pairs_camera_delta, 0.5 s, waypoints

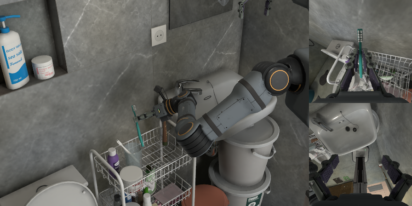R 431 -375 1626, 3 85 53, 97 -15 18, 106. L -66 64 1566, -84 31 44, 43 -11 89, 10. Camera 1874, -3 -85 -53

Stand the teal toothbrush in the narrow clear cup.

R: position x=+0 y=+0 z=+0 | L: position x=-34 y=+1 z=-25 rotation rx=+28.4 ry=-20.5 rz=-1.2 grip=-10
